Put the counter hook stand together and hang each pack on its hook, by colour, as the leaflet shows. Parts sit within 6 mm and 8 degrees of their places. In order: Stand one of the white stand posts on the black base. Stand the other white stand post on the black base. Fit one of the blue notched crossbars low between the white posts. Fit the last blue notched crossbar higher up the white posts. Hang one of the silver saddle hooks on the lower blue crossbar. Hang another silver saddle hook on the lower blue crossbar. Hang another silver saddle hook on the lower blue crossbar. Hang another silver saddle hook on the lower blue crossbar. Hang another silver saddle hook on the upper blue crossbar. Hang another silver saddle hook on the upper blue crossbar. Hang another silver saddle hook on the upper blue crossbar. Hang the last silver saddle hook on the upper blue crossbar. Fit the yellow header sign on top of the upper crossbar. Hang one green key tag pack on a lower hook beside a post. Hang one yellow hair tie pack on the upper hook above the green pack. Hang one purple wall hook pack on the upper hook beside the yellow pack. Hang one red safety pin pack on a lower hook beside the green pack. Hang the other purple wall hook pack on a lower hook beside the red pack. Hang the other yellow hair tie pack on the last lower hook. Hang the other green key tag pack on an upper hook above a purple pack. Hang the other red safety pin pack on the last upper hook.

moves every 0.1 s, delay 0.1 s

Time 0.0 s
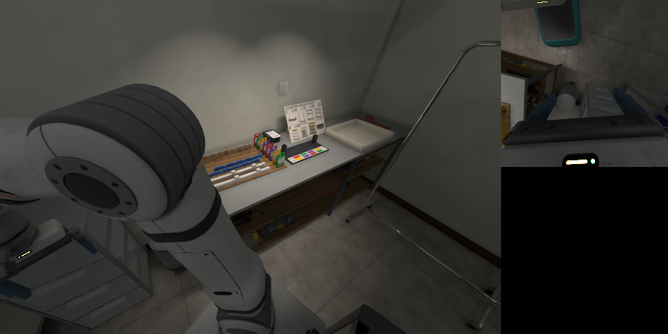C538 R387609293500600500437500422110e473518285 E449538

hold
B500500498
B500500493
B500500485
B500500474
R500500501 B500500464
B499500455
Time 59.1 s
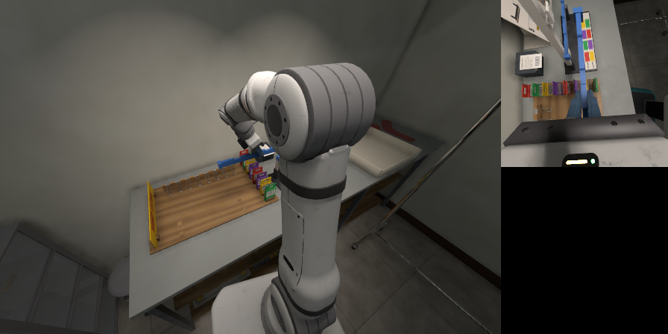C541 R511603396543587524544503410010e517518300 E486541

R552479514
R551480516
R551482518
R552484520500500499500
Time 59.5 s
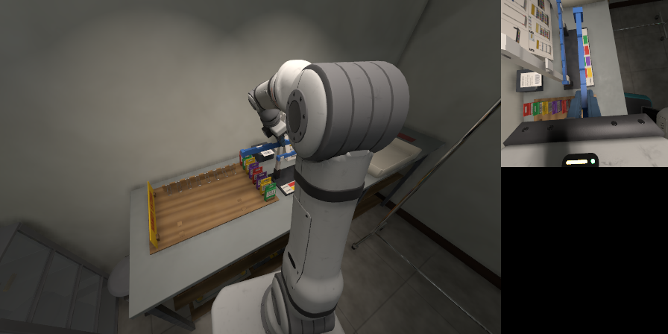C541 R533594401541588523545503410010e523517299 E486541

R551485523499499499500
R550486525
R548487529500499499500
R547489533
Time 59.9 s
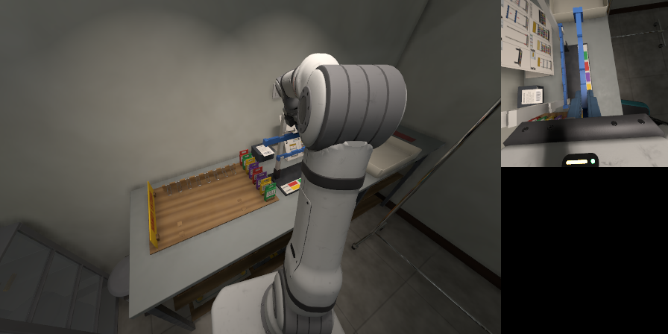C541 R552589409541588522545501411010e528519306 E486541

R542492538500499498500
R537495543
R526500545500499498500
R513506544501499498500
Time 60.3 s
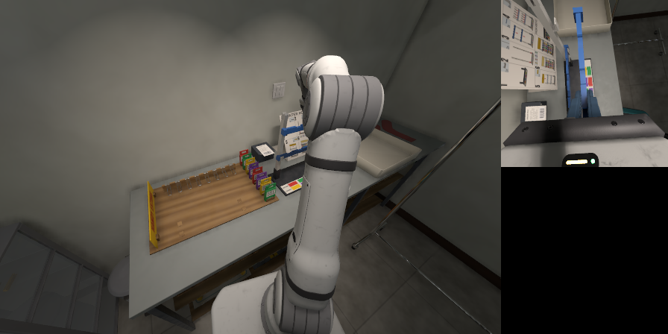C541 R572584426542588522546500411010e534526321 E486541

R501510537501499498500
R494510525
R494506513
hold
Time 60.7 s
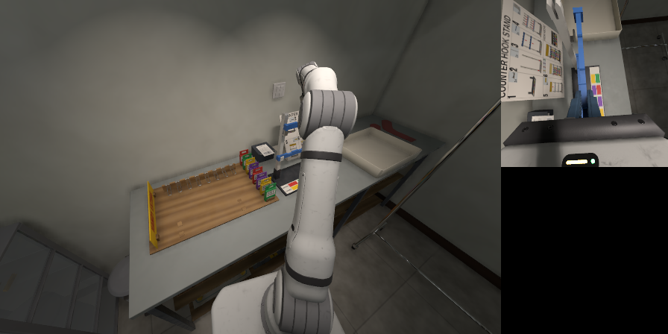C541 R575588441544587523547499412010e536535335 E486541

R499500500
hold
hold
hold
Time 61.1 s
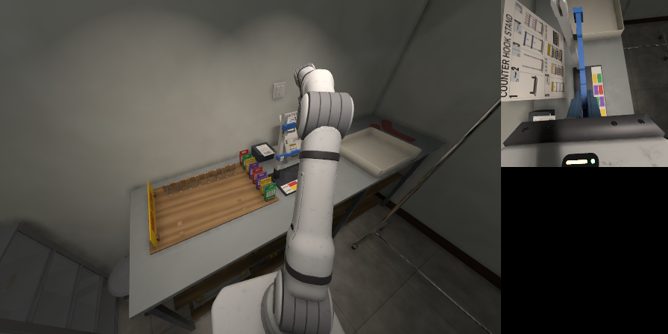C541 R574589442544587523547500412010e536536337 E486541

R500499500
R499499502
R497500504
R496501505
R497501505
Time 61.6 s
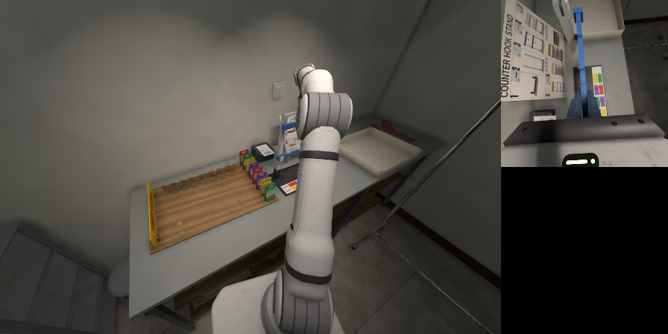C541 R574589443544587523547500412010e536536337 E486541

R498501504
R498502503
R499504502
R499505501
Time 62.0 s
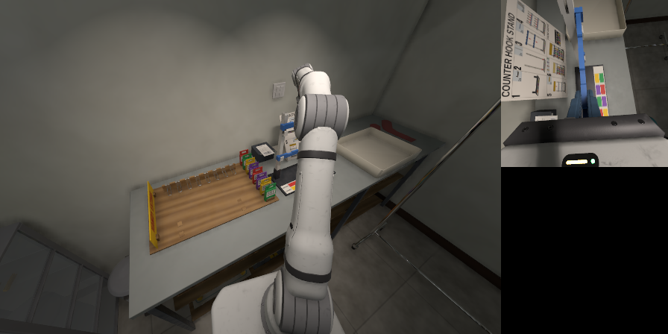C541 R573590445544587523547500412010e535538339 E486541

R500506500
R500505499
R500505499
R500505500
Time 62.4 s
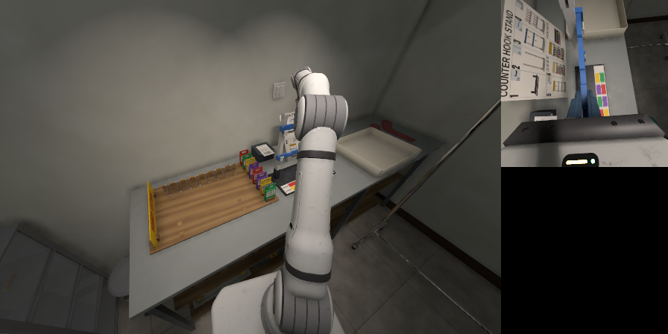C541 R573592445544587523547500412010e535538340 E486541

R500505500
R500505500
R500505499
R500505499
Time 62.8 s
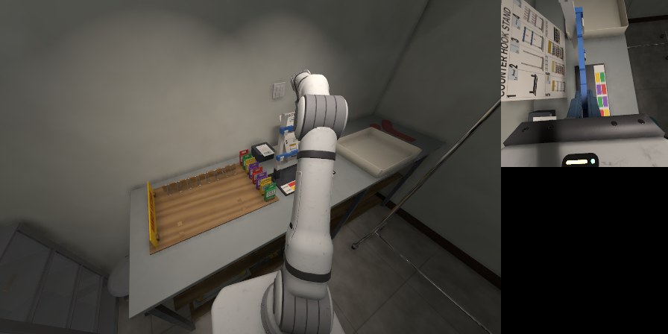C541 R573594445544587523547500412010e535538340 E486541

R500504500
hold
hold
R500501500500500500516
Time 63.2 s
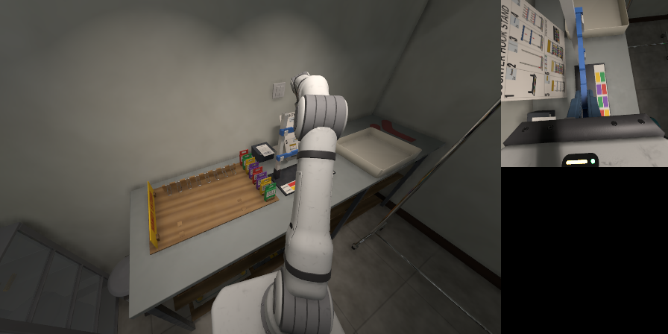C541 R573596446544587523547500412010e535538340 E486541

hold
hold
hold
R500495499
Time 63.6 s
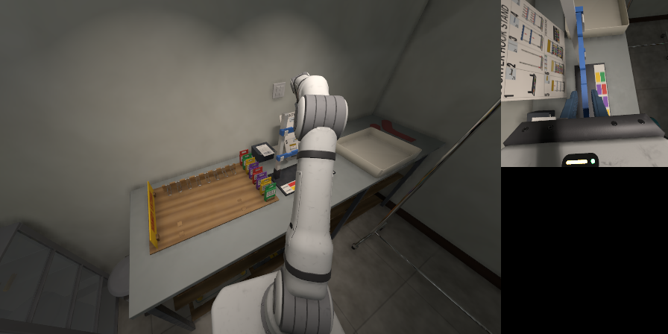C541 R573597446544587523547500412026e535538340 E486541

R500487499
R499478498500500501500
R498471494501502502500
R495470484501505503512
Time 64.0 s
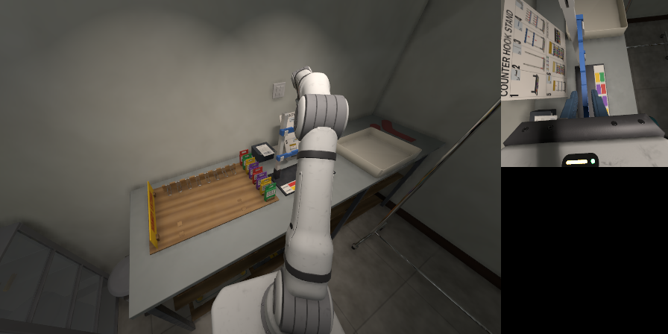C541 R572592445543587523547500412026e535538339 E486541

R488475468502510506500
R480484456503514509500
R474494450504516510500
R470503452503517511500
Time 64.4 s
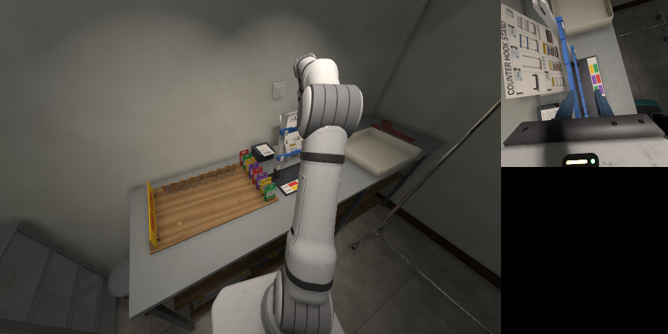C541 R567582431538590520532508406038e534530329 E486541

R466511455503517511500
R462516460503517511500
R458521465503517511500
R455525472503517511500
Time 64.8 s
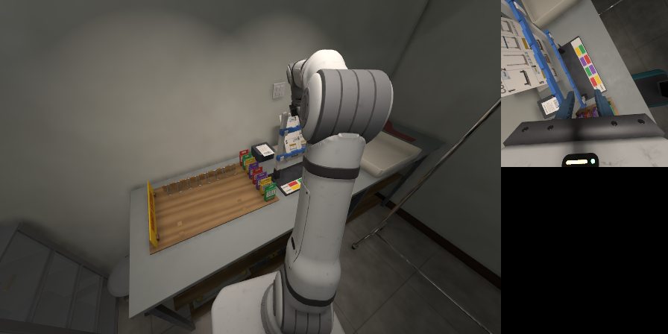C541 R552586413528594517507516402038e530521312 E486541

R453529480503516511500
R452532486503516511500
R451533493503516511500
R451535499503516511500
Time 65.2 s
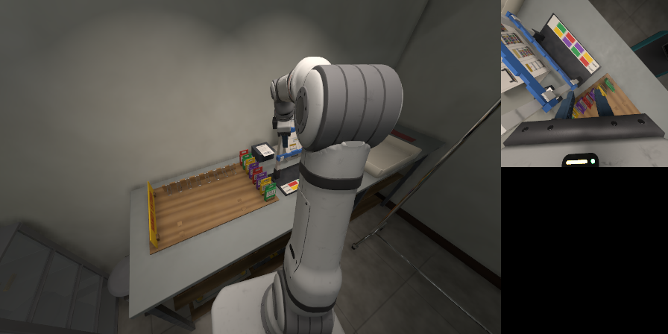C541 R532599405518597516480520404038e526519305 E486541

R452536505503515511500
R454536510503515511500
R455536514503514510500
R456537518503514510500
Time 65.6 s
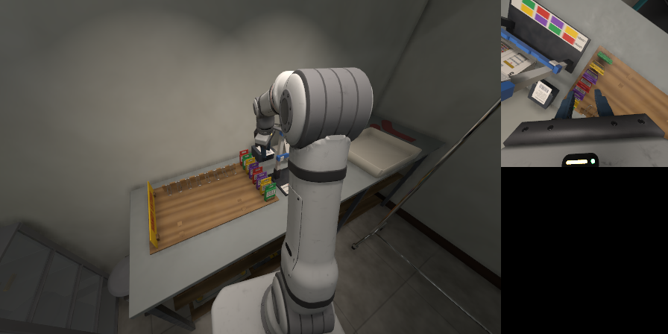C541 R513614407507598518457519412038e522521310 E486541

R457537521503514510500
R459537524503515510500
R461537526503515510500
R462538528504515511500
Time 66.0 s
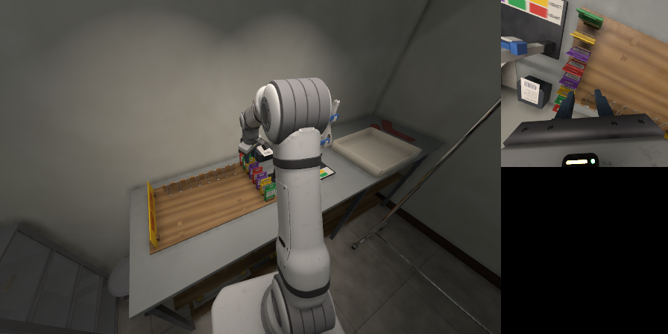C541 R495629415498598521436515424038e516526322 E486541

R464538530504516511500
R466539531504516511500
R469541532504516511500
R473541530504514510500
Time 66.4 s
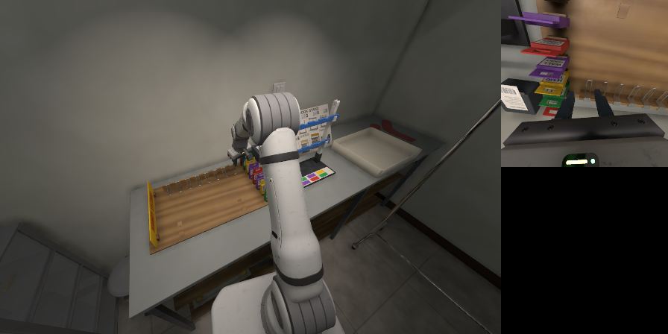C541 R480646427489596527419507442038e510536336 E486541

R479540526503512509500
R486535521502509506500
R493526514502504503500
R497515508
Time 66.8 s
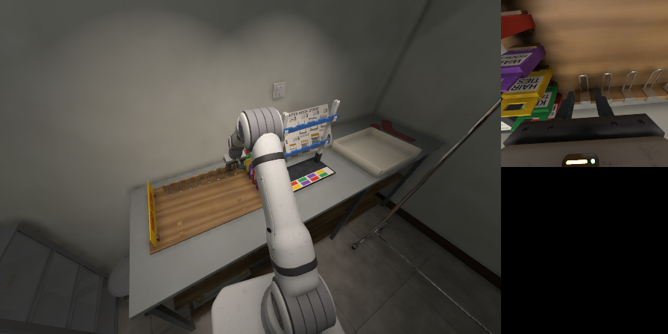C541 R472661437484594532410500456038e504548347 E486541

hold
R500501501
R500500500500500500500
hold
R500501500
R499505502
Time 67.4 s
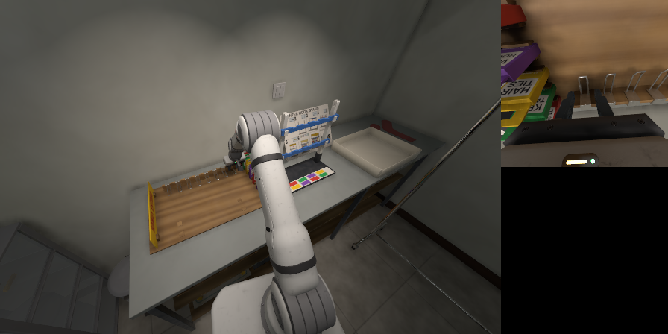C541 R471664438484593532410500456038e504551350 E486541

R498511504500500500492
R497516506
R497516506
R497512504
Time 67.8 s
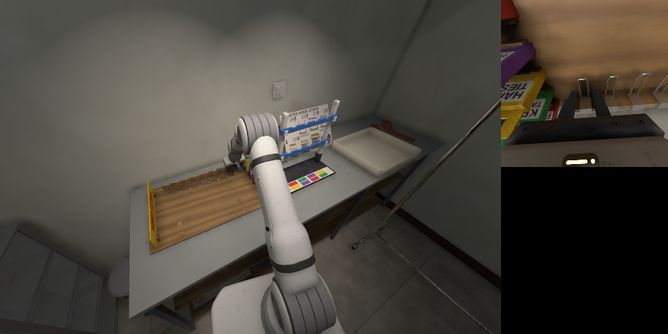C541 R471667439484593532410500456031e503555352 E486541

R498507503
hold
hold
R500499500500499500470
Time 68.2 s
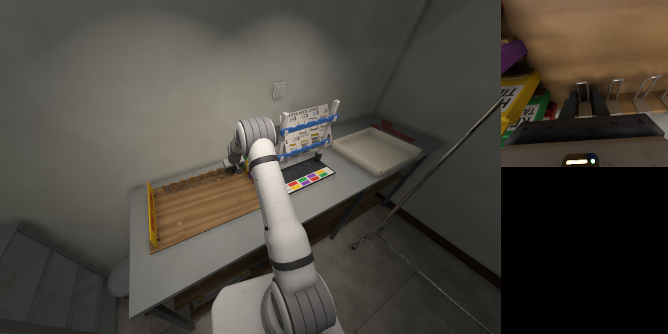C541 R470672441484593532410500456030e502558354 E486541

hold
hold
hold
R501499499
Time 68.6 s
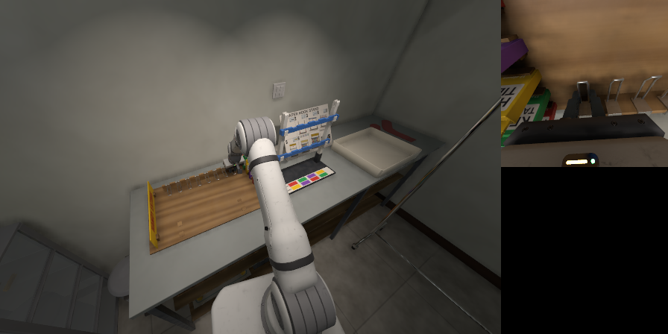C541 R470672441483593532411500455019e502558354 E486541

R501492499
R501483499
R501471498
R503465495
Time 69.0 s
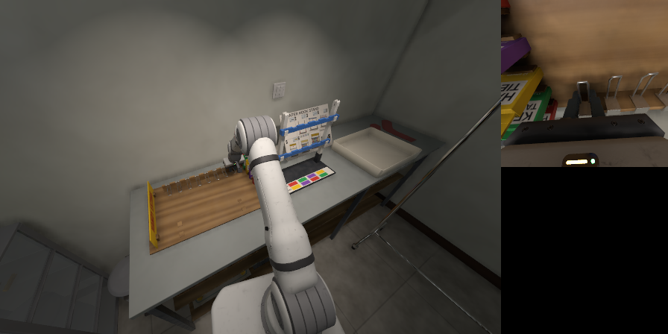C541 R470669441483593532411500455018e502556353 E486541

R512459487
R521457478
R529460471500499499500
R534466468
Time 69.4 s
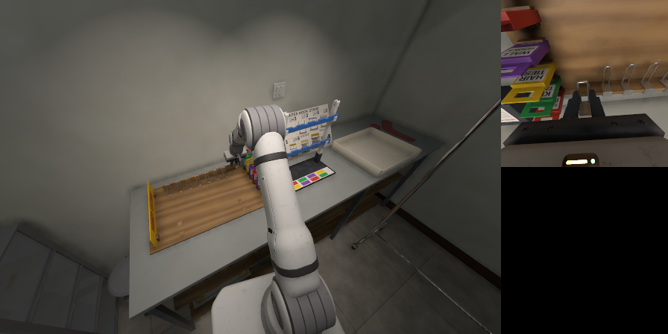C541 R474653436483593533411500455018e507544344 E486541

R538472467499499499500
R542475468498499499500
R545478469
R547480471498499500500
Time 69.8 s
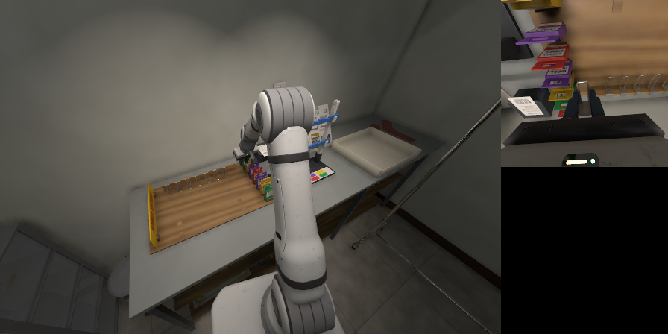C541 R490640423484593532412501453018e515531330 E486541

R549482474498498500500
R552484477497498500500
R554486481497499500500
R555487485497499500500
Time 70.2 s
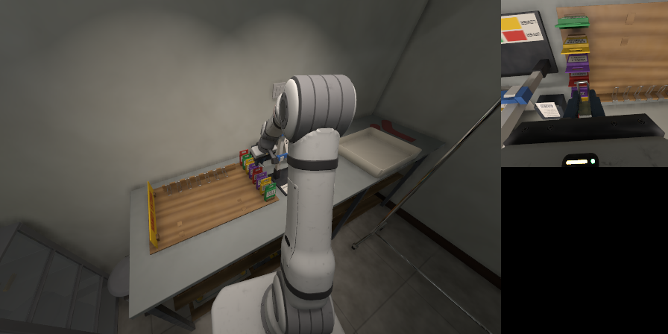C541 R510632412483594529413499451018e525524318 E486541

R556489490497499500500
R557490495497499500500
R558491500
R558493504498500500500
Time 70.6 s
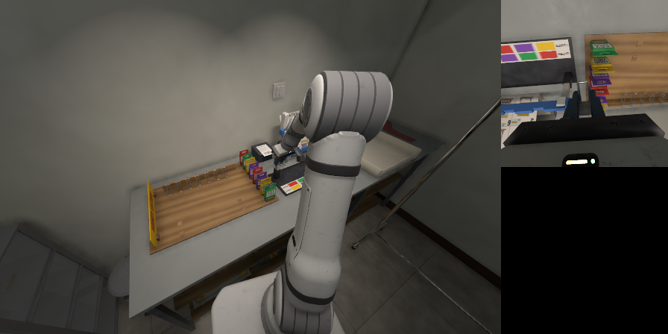C541 R530628407482595526413497450018e533522314 E486541

R557494509498500500500
R557496514498500500500
R556497518
R554498521499501500500
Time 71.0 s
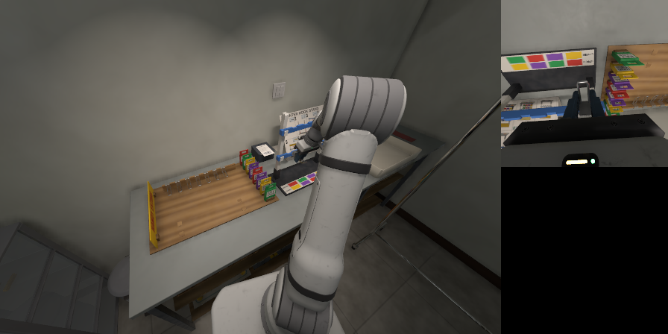C541 R554625410481596523414495450018e542526319 E486541

R552498525500501500500
R550500529
R549501532502501499500
R547503535503501499500
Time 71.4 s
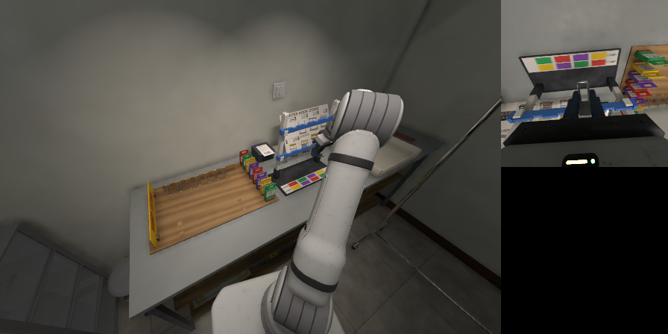C541 R579624421481596522413494450018e553535330 E486541

R543505539504501499500
R538508542504502499500
R525511541504502499500
R511513537504501499500
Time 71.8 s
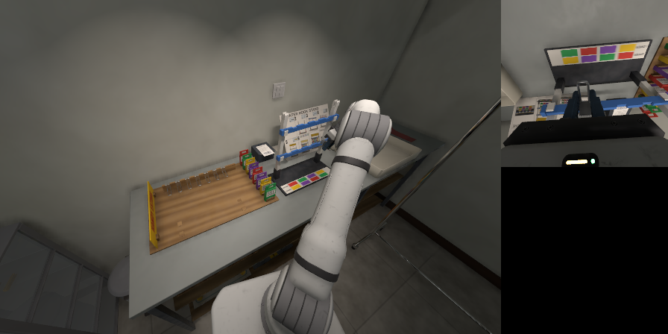C541 R595625435482595525413496451018e564550342 E486541

R500512529
R495509519
R495505509
hold
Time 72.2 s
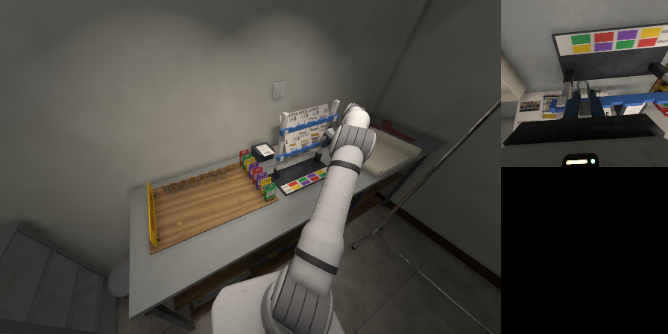C541 R599631449483594529412499452018e567562350 E486541

hold
hold
R499500501500500499500
R498502503
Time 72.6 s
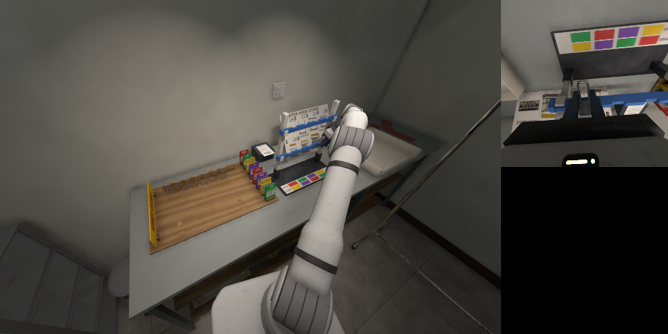C541 R599631450483594529412499452018e567563351 E486541

R498503504499500499500
R498504504
R499504502
R499505501
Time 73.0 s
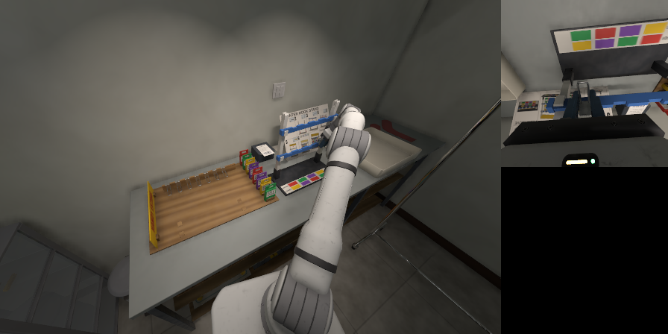C541 R598633452484595528412500452018e566564352 E486541

R500506500
R500506500
R500506500
R500506500
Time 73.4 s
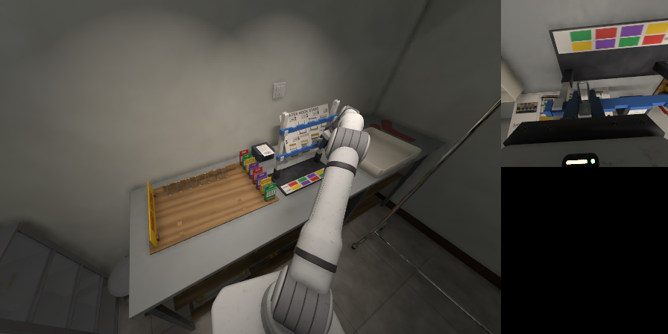C541 R598635452484595528412500452018e566565353 E486541

R500506500
R500505500
R500505499
R500505499
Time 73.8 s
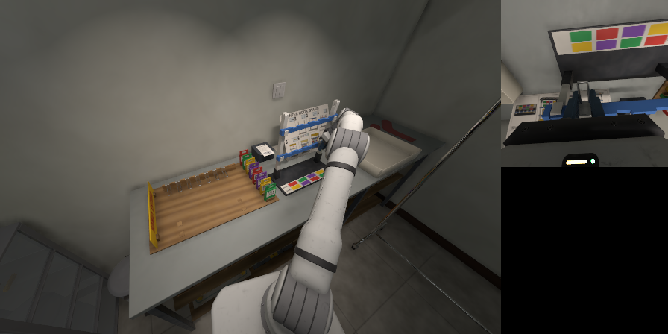C541 R598638452484595528412500452018e567566353 E486541

R500504500
hold
hold
R500501500500500499517
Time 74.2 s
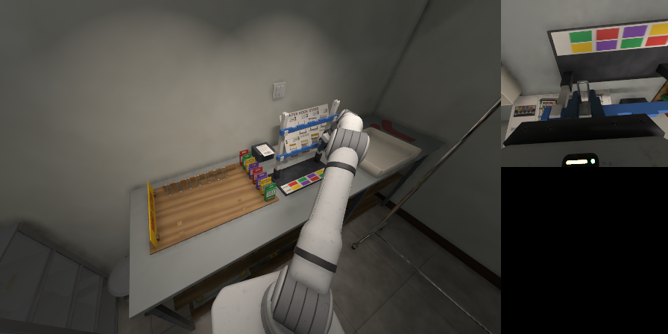C541 R598639452484594529412500452018e567566353 E486541

hold
hold
hold
hold
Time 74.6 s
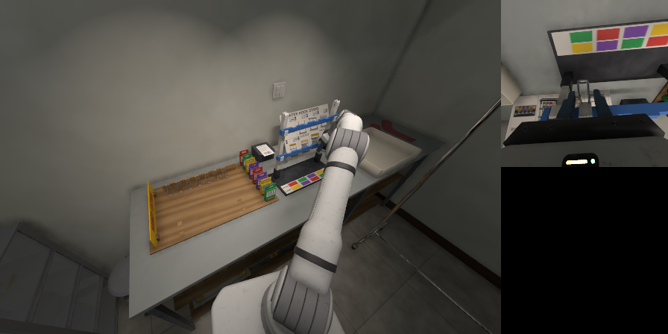C541 R598639452485595529412500452035e566566353 E486541

hold
R501497499
R502489497
R502481493
R501477486500500501500
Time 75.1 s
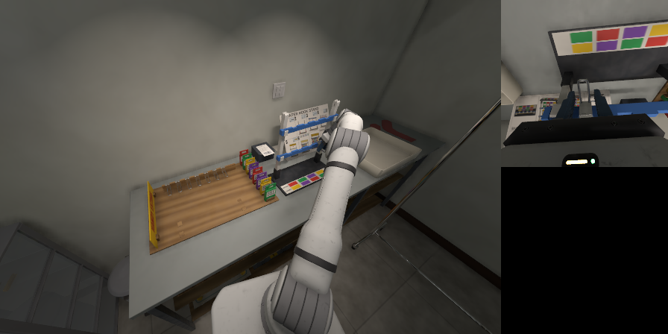C541 R598638451485595529412500452035e566565353 E486541

R497476478501501502503
R490476467503501504500
R481477458504500504500
R473481454503500504500
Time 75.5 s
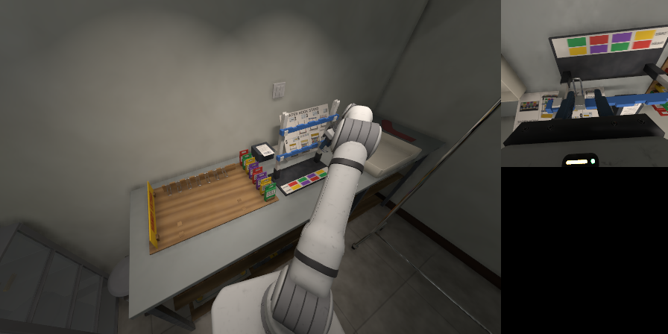C541 R597628443483594531412499453038e564553344 E486541

R465485456502500504500
R459489460502500504500
R454493464501500503500
R450497470500500502500
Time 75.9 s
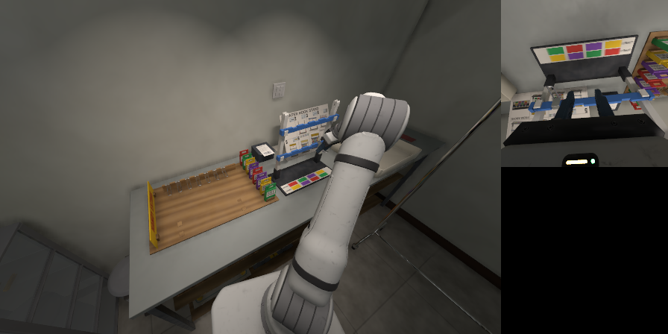C541 R583622424478591535412496453038e555534327 E486541

R447500476
R445503481
R444505485499500501500
R443507490498500500500
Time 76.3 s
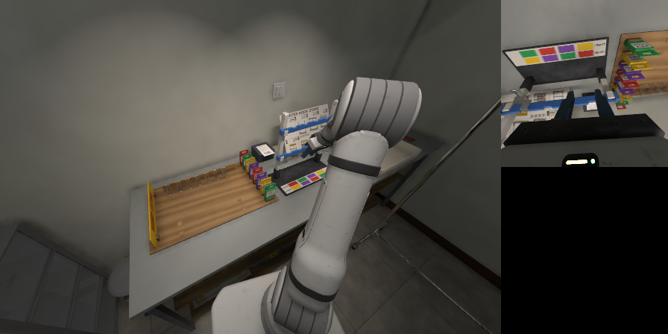C541 R562621413477590536412495454038e544525316 E486541

R443509494
R442511498498499499500
R443512501498499499500
R444514504498500499500
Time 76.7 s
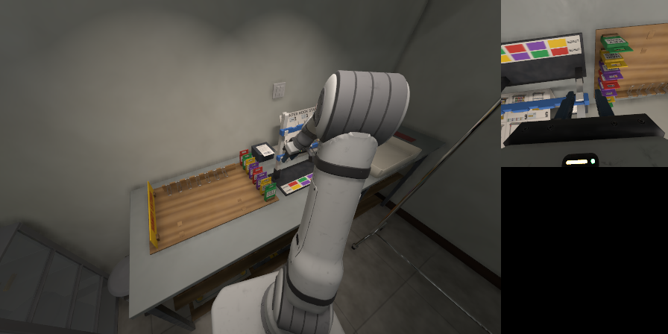C541 R538625410477591534411495454038e535522313 E486541

R444515505498500499500
R444516508498500498500
R445516510498500498500
R446518512498500498500
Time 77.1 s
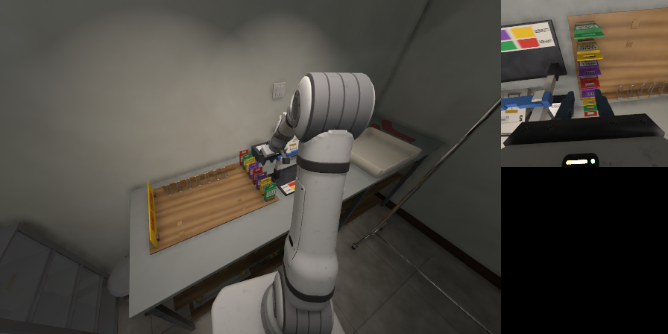C541 R514631412480593531411496454038e527524318 E486541

R447518513498500498500
R447519515
R448520517499500499500
R450522518499500499500
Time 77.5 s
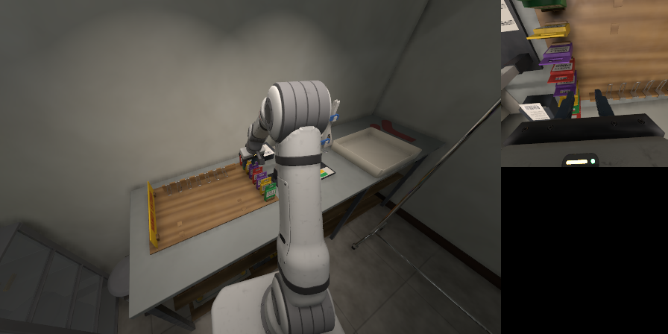C541 R492639417483594528411498454038e517529327 E486541

R451524519500500499500
R452526520
R456529520503500500500
R465533518504500501500
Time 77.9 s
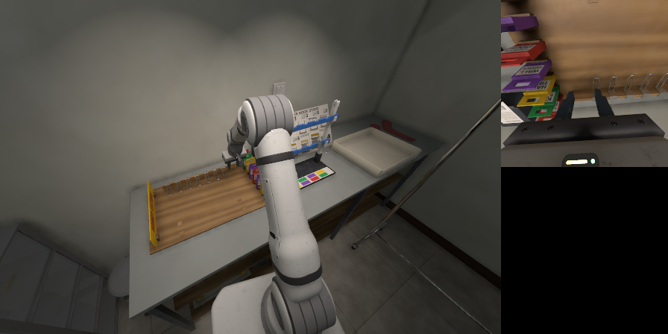C541 R471649425485595527411499454038e505539338 E486541

R475532515504501502500
R487526511
R496517507
R500507503
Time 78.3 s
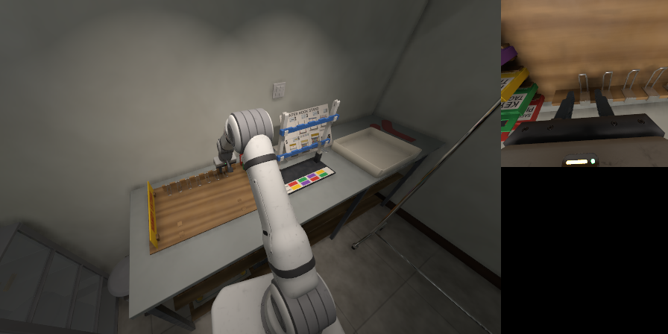C541 R460662431484594531411500455038e498549346 E486541

hold
hold
hold
R500504501
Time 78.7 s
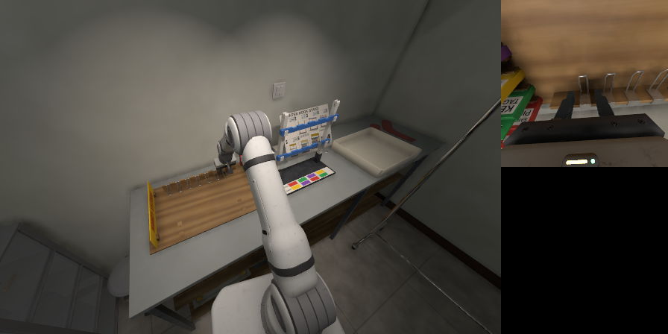C541 R460664432484593532411500455038e497551347 E486541

R499509503500500501491
R497515505
R497517506
R497514505
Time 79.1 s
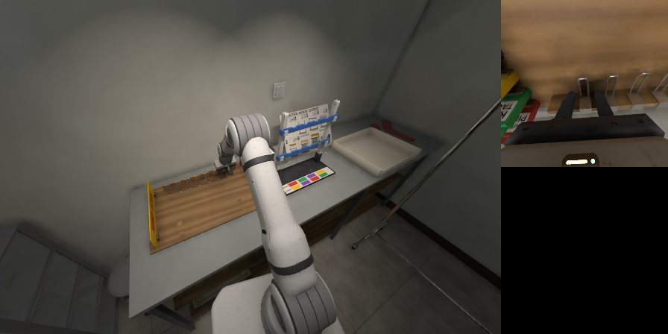C541 R459668434483593532411499455032e497553349 E486541

R498509503
R499504501
hold
hold
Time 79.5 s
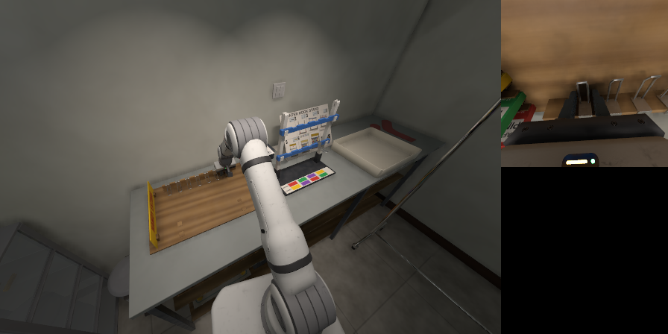C541 R458672435483593532411499455029e496557351 E486541

R501500500501500500470
hold
R500500500500500500500
hold
hold
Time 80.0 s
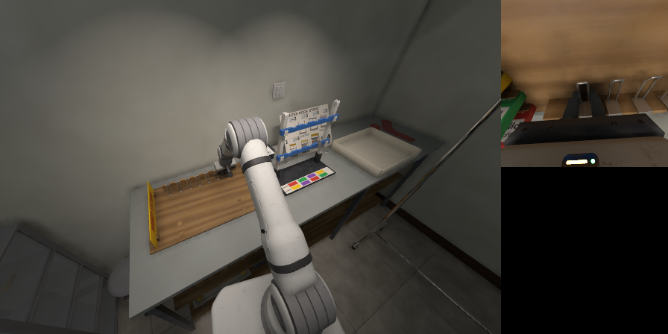C541 R458672435483593532411499455019e496557351 E486541

hold
R500495500
R500487500
R501476500
R504468499
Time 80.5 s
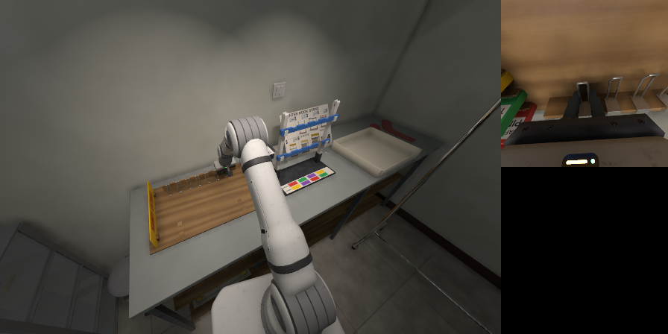C541 R458671435483593532411499455018e496555350 E486541

R514464495
R527462489
R538463484500499500500
R544468481
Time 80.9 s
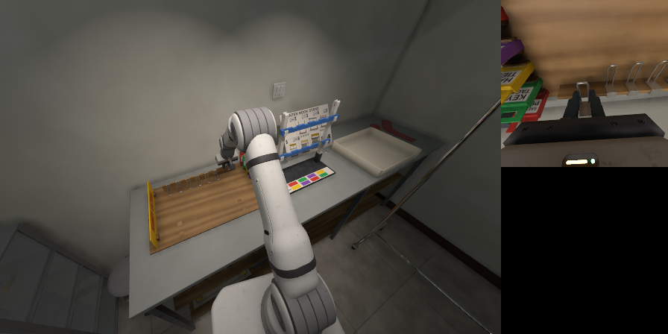C541 R462658434483593533411499455018e501546344 E486541

R547473479
R548476478499499500500
R549478477
R549480477
